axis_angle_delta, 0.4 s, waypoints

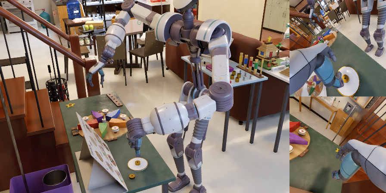R 446 -563 964, 0 0 -100, 95 -32 0, 54, tips 22 21 153, 30 95 155, 5 96 155. L 676 212 866, 0 -2 -100, 39 92 -2, 28, tips 24 -25 135, 25 -91 135, 8 -55 92. Camera 1435 1262 1819, -56 -70 -43, -77 64 -3

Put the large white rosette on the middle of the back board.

right position: 0.0 0.0 0.0; rotation: 0.80 -0.56 0.22 0.1; gripper: 5.5; thumb: 0.0 0.0 0.0; index: 0.0 0.0 0.0; middle: 0.0 0.0 0.0
left position: 1.5 2.9 -2.8; rotation: 0.11 0.02 -0.99 9.1; gripper: 2.6; thumb: 0.0 -0.1 -0.2; index: 0.0 0.1 0.0; middle: 0.0 0.1 0.0
